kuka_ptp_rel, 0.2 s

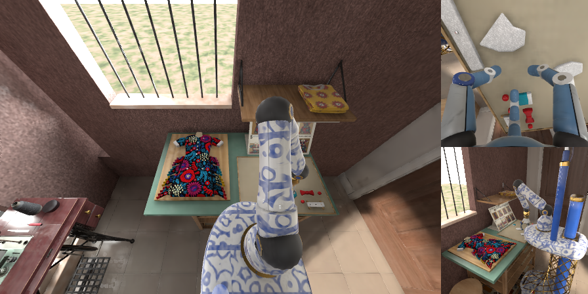R joints -7 49 -43 136 86 32 -67, 321 -168 45, 2 1 -100, 74 -67 1, 53, tips 0 -35 146, 30 17 146, -30 18 147. Torso joints 591. Base. Head 0 52. Camera 16 151 829, 62 0 -78, 0 -100 0

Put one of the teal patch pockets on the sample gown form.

PTP_REL {A1 5.42, A2 3.13, A3 -2.28, A4 -5.98, A5 -5.95, A6 3.61, A7 1.20}
GRIP(54.1)
